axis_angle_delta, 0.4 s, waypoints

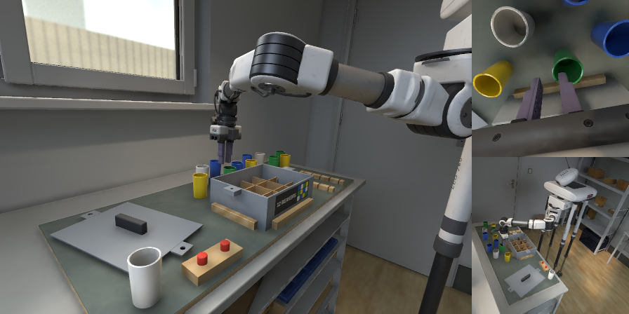R 788 -89 120, 1 4 -100, -28 -96 -4, 24. Base. Camera 423 621 315, 40 -89 -22, -91 -42 4

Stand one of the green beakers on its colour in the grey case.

position: -1.5 -4.4 -0.2
